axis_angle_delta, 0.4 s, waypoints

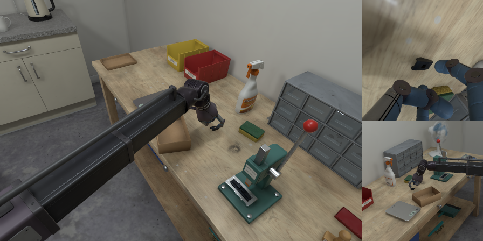R 310 -911 41, -1 -46 -89, 0 -89 46, 41, tips 0 29 102, 25 14 147, -24 14 147. Camera -171 -391 673, 61 -44 -67, -56 -83 4

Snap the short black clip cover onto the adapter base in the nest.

position: -0.1 0.0 -2.9; rotation: 0.65 -0.07 -0.76 0.1; gripper: 4.1; thumb: 0.0 0.0 0.0; index: 0.1 0.0 0.1; middle: 0.0 0.0 0.0
